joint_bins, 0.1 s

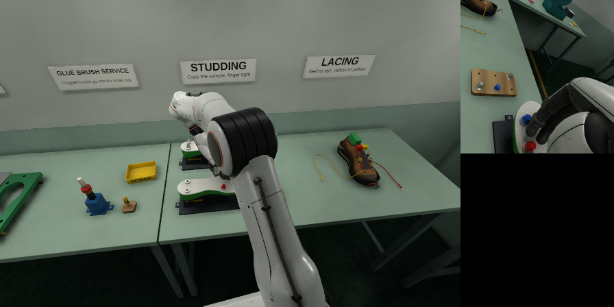R joints -13 36 78 -60 122 109, 597 41 147, 0 1 -100, -71 -70 -1, 23, tips 22 44 177, 34 88 178, 9 88 178, -14 57 94, -30 55 85. Torso joints 538. Base. Camera 24 139 761, 73 -17 -67, -22 -97 0

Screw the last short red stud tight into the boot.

123 115 148 127 98 116 42 128 128 128 128 128 128 128 128 128 128 128 128 128 128 128 128 128 128 128
